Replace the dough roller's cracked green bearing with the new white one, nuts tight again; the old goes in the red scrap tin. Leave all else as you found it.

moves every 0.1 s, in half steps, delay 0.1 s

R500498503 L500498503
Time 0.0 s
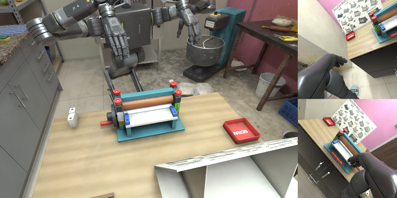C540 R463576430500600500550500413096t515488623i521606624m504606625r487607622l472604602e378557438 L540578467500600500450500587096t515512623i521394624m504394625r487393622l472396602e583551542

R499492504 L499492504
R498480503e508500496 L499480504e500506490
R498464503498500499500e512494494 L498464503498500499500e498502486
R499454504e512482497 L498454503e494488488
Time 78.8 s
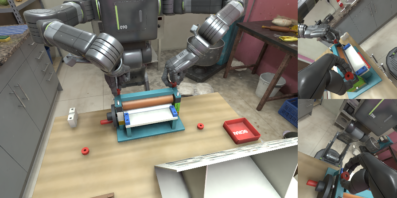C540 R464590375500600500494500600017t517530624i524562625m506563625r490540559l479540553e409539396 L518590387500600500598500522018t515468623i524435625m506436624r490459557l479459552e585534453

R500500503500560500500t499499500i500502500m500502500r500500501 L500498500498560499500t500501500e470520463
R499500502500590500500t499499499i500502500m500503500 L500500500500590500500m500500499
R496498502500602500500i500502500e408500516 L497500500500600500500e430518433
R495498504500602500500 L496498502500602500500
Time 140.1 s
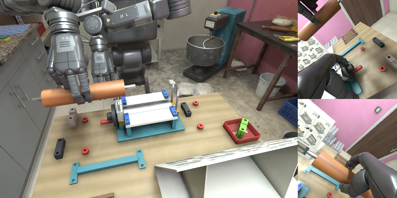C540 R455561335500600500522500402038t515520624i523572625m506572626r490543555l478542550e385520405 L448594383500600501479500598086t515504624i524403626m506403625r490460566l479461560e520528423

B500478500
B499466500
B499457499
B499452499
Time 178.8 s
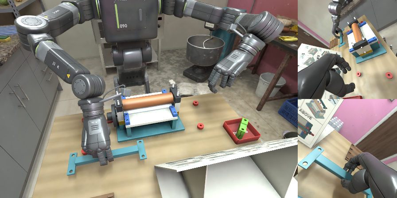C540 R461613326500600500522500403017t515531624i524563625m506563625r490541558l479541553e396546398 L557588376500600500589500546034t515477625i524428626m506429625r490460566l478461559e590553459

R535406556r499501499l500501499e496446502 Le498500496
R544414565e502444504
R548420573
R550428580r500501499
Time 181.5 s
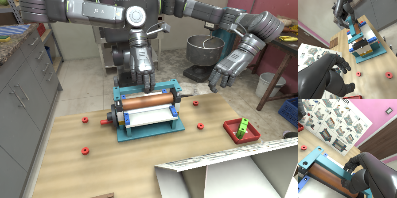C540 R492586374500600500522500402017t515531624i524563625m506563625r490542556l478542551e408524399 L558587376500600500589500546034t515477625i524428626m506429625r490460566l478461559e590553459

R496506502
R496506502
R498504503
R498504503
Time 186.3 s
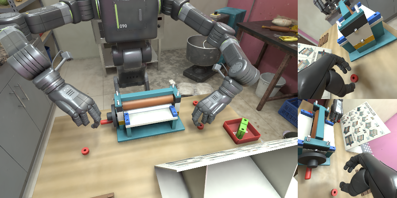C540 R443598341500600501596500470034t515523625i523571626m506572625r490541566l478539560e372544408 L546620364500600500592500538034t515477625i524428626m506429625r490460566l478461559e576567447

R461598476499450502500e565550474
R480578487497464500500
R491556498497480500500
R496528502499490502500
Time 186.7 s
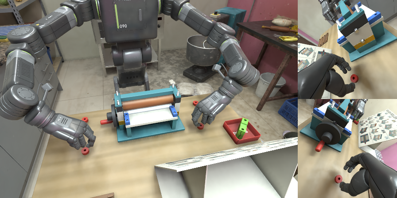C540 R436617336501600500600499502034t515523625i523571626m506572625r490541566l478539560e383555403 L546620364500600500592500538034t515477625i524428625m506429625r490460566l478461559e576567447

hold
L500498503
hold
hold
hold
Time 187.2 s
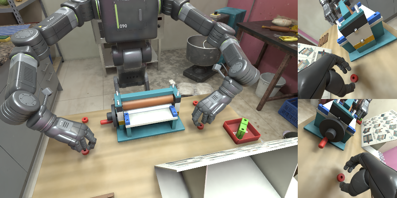C540 R436620336500600500600500504034t515523625i523571626m506572625r490541566l478539560e385558403 L546620364500600500592500538034t515477625i524428625m506429625r490460566l478461559e576567447

hold
R503496502
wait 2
R500498503
hold
R499506504 L499504502
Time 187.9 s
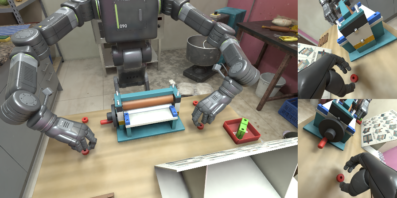C540 R436620336500600500600500504034t515523625i523571626m506572625r490541566l478539560e386557403 L546620364500600500592500538034t515477625i524428626m506429625r490460566l478461559e576567447

R499520504 L499520502
R499530502 L499532502
R500532503 L500532503
R500526503 L500524503
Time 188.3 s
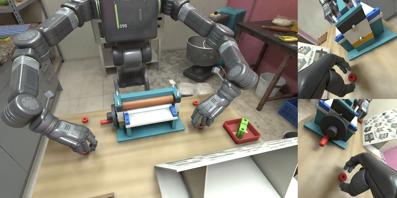C540 R436624336500600500600500504034t515523625i523571626m506572625r490541566l478539560e387560403 L546624364500600501592500538034t515477625i524428626m506429625r490460566l478461559e575568447

hold
hold
hold
hold
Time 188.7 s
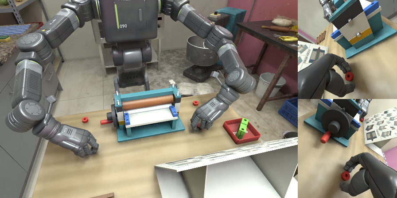C540 R436627336500600500600500504034t515523625i523571626m506572625r490541566l478539560e388562403 L546627364500600500592500538034t515477625i524428626m506429625r490460566l478461559e574570447

Rt500503500i500496500m500497500 Lt500497500i500503500m500502500
Rt500506500i500493500m500495500 Lt500494500i500505500m500505500
R500498503m500495500 L499498502i500505500m500505500
Rt500505500i500494500m500495500 Lt500495500i500506500m500505500
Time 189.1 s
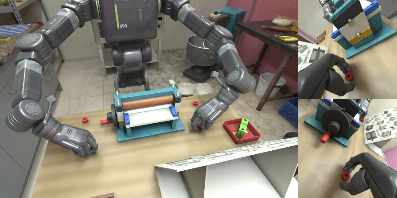C540 R436627336500600500600500504026t515526625i523566626m506568626r490541566l478539560e388562403 L546627364500600500592500538026t515473625i524432626m506432625r490460566l478461559e574570447

Rt500502500i500498500m500497500 Lt500496500i500505500m500505500
Rt500506499i500495499m500497499r500500499l501500499 Lt500496499i500502499m500502499
Rt501510497i499494498m500496498r500500497l501500497 Lt501490497i499504498m500503498r500500498l501499498
Rt501508498i499496499m500498499 Lt501485495i499506498m500505497r500500497
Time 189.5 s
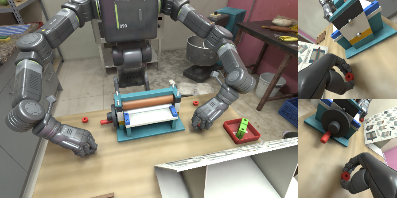C540 R436627336500600500600500504020t515529625i524563626m506564625r490541566l479539559e388562403 L546627364500600500592500538020t515471625i524435625m506436625r490460566l478461559e574570447

Rt501508497i499495498m500497498r500500497l501500497 Li499507498r500500497l501499497
Rt501510497i499494498m500496498r500500497l501500497 L500498503i499508498m500506498r500500497
R500494503r500500497 L500496503t500491498i499507499m500505499r500500497l500500498
R500478503t501511497i499493498m500496499r500500497l500500498 L500478503499496502500r500500497l500500498e510486503
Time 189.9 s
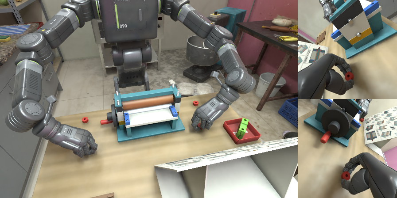C540 R436627336500600500600500504018t515530624i523563625m506564624r490540561l479539555e388562403 L546627364500600500592500538018t515468624i524435625m506436625r490460562l479460556e574570447

R502456504t501512497r500500497l500500498 L499454502499488502500i499507498r500500497l500500498
R507432510500498500500m500495499l500500498 L496430505500466500500t501490497i499506498r500499497l500499498
R517412518500494500500r500501498l500501498e482452497 L491412506500446500500
R528404526500492500500t501512497 L484406511500436500500t502488496r500499498l500499498
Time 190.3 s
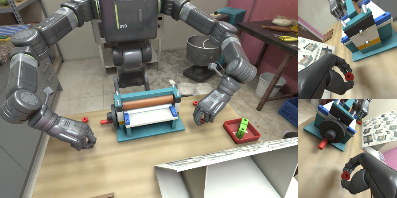C540 R437617337500600500600500506018t515530624i524563625m506564625r490540558l479539553e385558403 L546616364500600500584500554018t515469624i524436625m506436625r490459558l478459553e579566450

R538402533500492500500i499492498m500495498r499501498l500501499 L476408512500434500500t502487496i499507498m499505498r500499498l500499498
R546406539501492498500t501513497r499501499l500501499 L468410513499434502500t502485496i499508498m499506498
R552412544501492498500t501513496m500494498 L461412516500434503500t502485495m500507497r500499499
R557418548500494500500t501514496r500502499l500501499 L456416519502432501500t502484495i498509497r500498499
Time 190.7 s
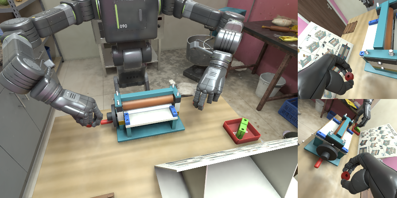C540 R446596345500600500599500512018t515530624i524562626m506564625r490541557l478541551e381548403 L540597367500600499549500587017t515468624i524436625m506436625r490458556l478458551e588556456

R562422551500494500500e504460498 L449420522502432501500m500508497
R562434554501492498500e511464496 L440432523500434500500
R562448554501492498500 L436444525500436500500
R552474544500494500500 L443474522500444500500
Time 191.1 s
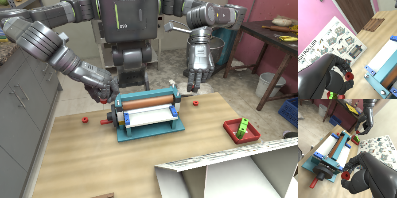C540 R459581356500600500599500517017t515531624i524563626m506564625r490543556l478542551e381540403 L528581371500600499501501600017t516468624i524436625m506437625r490457556l478458551e585548452

R539504532500496500500 L456510519502456501500
R521522518 L474528511502470501500
R508528509 L491532506502484501500e487506488
R502520504 L498522503501494498500e494504495
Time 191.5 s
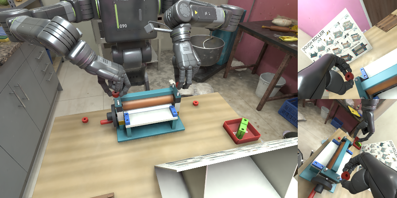C540 R466583361500600500598500519017t515531624i524563626m506564625r490543556l478542551e384540402 L521583374500600500472500596017t516468624i524436625m506437625r490457556l478458551e578547444

Le497502498
L500496503500500500500
hold
hold
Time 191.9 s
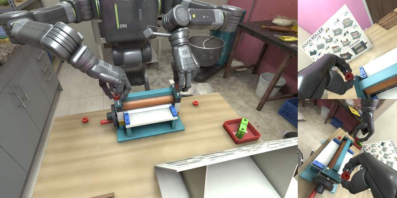C540 R466585362500600500598500519017t515531624i524563626m506564625r490543556l478542551e383541402 L521585374500600500470500596017t516468624i524436625m506437625r490457556l478458551e578547444

L499498502
R500498503 L499500502
R499500504t503514496i498491497 L498502503
R498504506 L499504504
R498508506 L499506504
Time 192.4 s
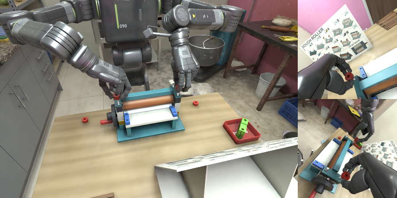C540 R466585362500600500598500519017t515531624i524563626m506564625r490543556l478542551e383541402 L520586374500600500470500596017t516468624i524436625m506437625r490457556l478458551e577547444

R499508504 L500508503
R500506503t501515495 L500508503
R502506501 L502506501
R500506503 L500506503
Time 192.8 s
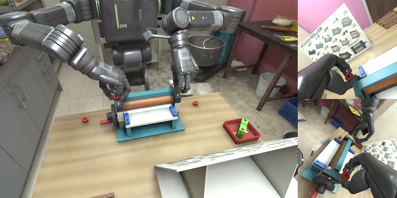C540 R466587362500600500598500519017t516531624i524562626m506563625r490543556l478542551e383542402 L520587374500600500471500596017t516468624i524436625m506437625r490457556l478458551e578548444

R500506503m500494497 L500506503
R499510502 L500506503
R499510502 L499506502
R499510502 Lt500485495i499510497m500507497
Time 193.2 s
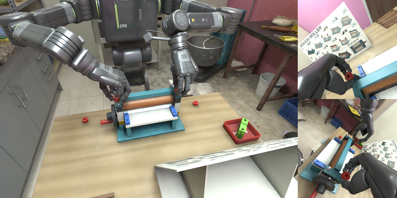C540 R466588362501600500598499519017t516530624i524562625m506563624r490543556l478542551e383543402 L520589374500600500471500596017t516468624i524436625m506437625r490457556l478458551e578549444

R499498502 L502496501
Rt501516495m500496499
hold
R500500503
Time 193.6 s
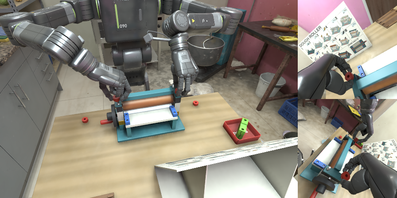C540 R466587362500600500598500519017t516530624i524562625m506563624r490543556l478542551e383543402 L520589374500600500471500596017t515468624i524436625m506437625r490457556l478458551e578549444

hold
hold
R500492503 Lt502490497i498507498m500505498
R500484503
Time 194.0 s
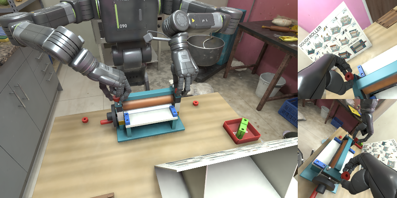C540 R466587362500600500598500519017t516530624i524562625m506563624r490543556l478542551e383543402 L520589374500600500471500596017t515468624i524436625m506437625r490457556l478458551e578549444

hold
R500492503 Lm500504499
hold
hold
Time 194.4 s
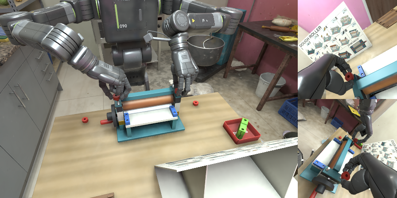C540 R466586362500600500598500519017t516530624i524562625m506563625r490543556l478542551e383542402 L520589374500600500471500596018t515469624i524436625m506437625r490457556l478458551e578549444

R500498503
R500500503
R502502504
R502504504 Lt501488497m500505498
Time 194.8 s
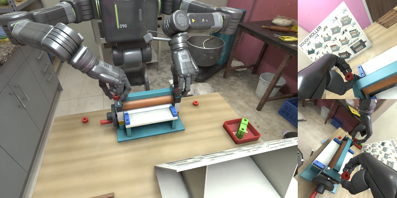C540 R466586362500600500598500519017t516530624i524562625m506563625r490543556l478542551e383542402 L520589374500600500471500596018t515469624i524436625m506437625r490457556l478458551e578549444

R500504503 Lt501487497
R499506502 Li499508498
R499506502 Lt501487496
R500506503
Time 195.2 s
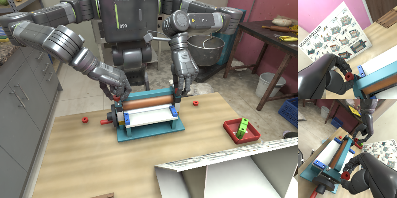C540 R466587362500600500598500519017t516530624i524562625m506563625r490543556l478542551e383543402 L520589374500600500471500596017t515469624i524436625m506437625r490457556l478458551e578549444

R500506503
R500510503 L499498502
R502512501
hold
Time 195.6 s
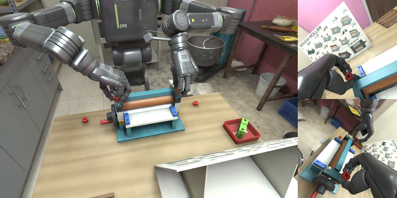C540 R466588362501600500598499519017t516530624i524562625m506563624r490543556l478542551e383543402 L520589374500600500471500596017t516469624i524436625m506437625r490457556l478458551e578549444

R499500502
hold
hold
hold
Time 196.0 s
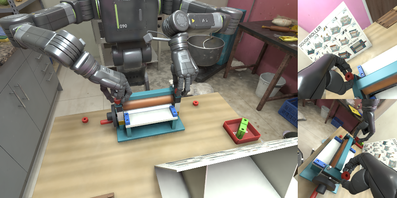C540 R466589362500600500598500519017t515531624i524562625m506564625r490543556l478542551e383544402 L520589374500600500471500596017t515469624i524436625m506437625r490457556l478458551e578549444

hold
R498498503
hold
hold
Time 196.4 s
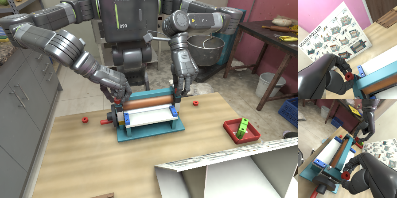C540 R466589362500600500598500519017t515531624i524562625m506564625r490543556l478542551e383544402 L520589374500600500471500596017t515469624i524436625m506437625r490457556l478458551e578549444

R498500503 L500502503
R498502503500506500500 L502506501500506500500t501490497
R498502503500536500500 L502504501500536500500i498507498m500504499
R498500503502572501500e458464519 L500500503500570500500t500491498
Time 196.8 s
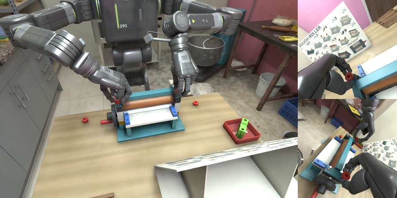C540 R466590362500600500598500518017t515531624i524563625m506564625r490543556l478542551e382544402 L521590374500600500472500596017t516469624i524436625m506437625r490457556l478458551e578550444

R498498503500584500500 L502500504500584500500t500488497
R498496503500582500500t504514496i498490497m499492498 L502500504499582502500t500487497i499507498e529494532
R499496504500578500500 L500502503499578502500t500489497
R499498504500576500500e498482503 L502502501500578500500t499491498
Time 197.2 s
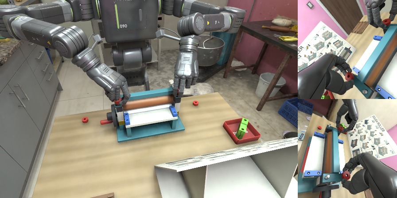C540 R466590362500600500593500463017t514532623i524563626m506565625r490543556l478542551e375536406 L521590374500600500527500596017t516469624i524436625m506437625r490457556l478458551e585550451

R499498504500576500500t503512496m500493497e504518495 L502500501500576500500t499492498i499507498m501503499
R499498504500580500500t502510497i499491497e518542486 L502502501500578500500t499493498i499506498e495502496
R499498504500586500500t502509497e536538479 L502502501500584500500t499494498m500502499e473518472
R499498504499592502500t502508498m500495498 L502500501500590500500t499495499i499505499r500501501
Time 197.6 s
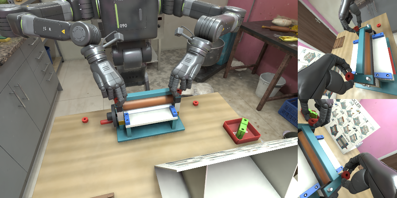C540 R467590362500600500558500418017t515532624i524564626m506565625r490543556l478542551e376538405 L521590374500600500575500566018t516469624i524436625m507437625r490457556l478458551e585550451

R499498504499570502500t501504499i499495499m500497499 L500500503502570501500t499497500i499502500m500501500
R499496504500530500500t499500500i499500500m500500501 L500500503500532500500t499500500i500501500m501500500r500500499
R496496505502482501500t499499500i499501500m500501500 L500500503500482500500t500501500i500499500m500499500r500499499
R496498505500436503500t500499500i499501500m500502500 L501500506501436498500t500502500i500499500m500498500e535488534
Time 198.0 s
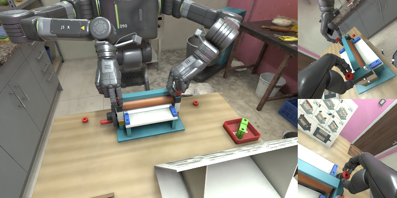C540 R467590362501600500514500401019t516531624i524565626m506565625r490543556l478542551e384540402 L521590373500600500597500524019t516470625i524435626m506436625r490457556l478458551e578553445

R498498503500414500500t500498500i500501500m500502500 L501500506500414500500t500502500i500498500m500498500
R500496503500412497500t500498500m500502500e460494520 L498496503499412502500t500503500i500498500m500498500
R499496502498412499500 L498498503500414500500
R500496500498414499500m500501499 L499496502500418500500i500500499r500500501e500516503
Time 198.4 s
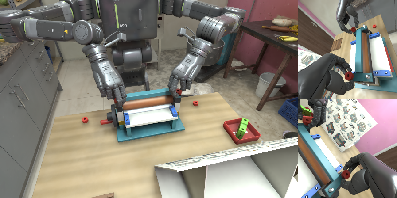C540 R466590363499600501563501423024t516529624i524568626m506568626r490543556l478542551e375540406 L521590374500600500570500572024t516472625i524432626m507433625r490457556l478458551e585550452

R500498500500416497500i499499499 L499498502499418502500r500501502l500501501e484552491
R500496500500418497500i499499499 L499498502500416500500r500502504l501502502e472544477
R500494500498414499500e539550482 L499496502500412500500t499501500r499501504l500501503
R500496500500410500500i500498500r500497507l501498506 L496496502500410500500t499498500m500502500r499502508l501502508
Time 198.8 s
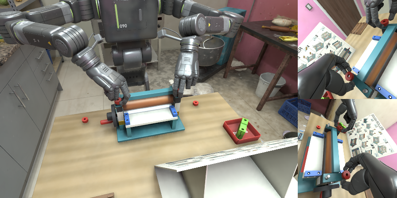C540 R466590362500600500597500475024t516529624i524568626m506569625r490543556l478542551e375543406 L521590374500600500515500599026t516473625i524433625m506433625r491458558l478459552e583556451

R499500502500438500500t499502501i500495500m501496501r500497510l501497509 L499496502501438498500t499496500i499503501m500504500
R502498501 L499498502m500504500
Ri500499500m500495500l500500504 Lt500499500i500504500
R499498504500504500500t500503499i500498499m500499499 L501498506500504500500t500495498i500501499m500501499
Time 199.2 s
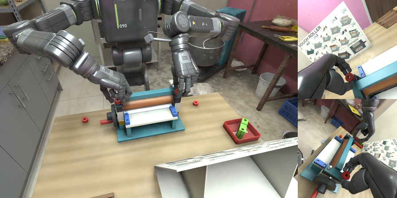C540 R466590362500600500598500519021t515530625i524565626m506567626r490540565l479539559e383549402 L521590374500600500471500596022t515472625i523434626m506436625r490460566l479461560e577556444

R498498503500534500500t501510497i499495498m500496498r500500498l500501498 L500500503500534500500t501489497i500503499m500504498r500500497l500500498
R498498503500572500500t501509497m500497498r500500497l501500497 L500500503500570500500t501488496i499504498m500506497l501500497
R499498504500588500500t502509497i499495499m500495498r500500497l501500497 L502498504500588500500t501486496i499506498m500506497
R500496503500586500500t502512496i499492498m499492497r500500497l501500497 L500498503500588500500t500484495i499507498m499508497r500500497l501499497e528492529
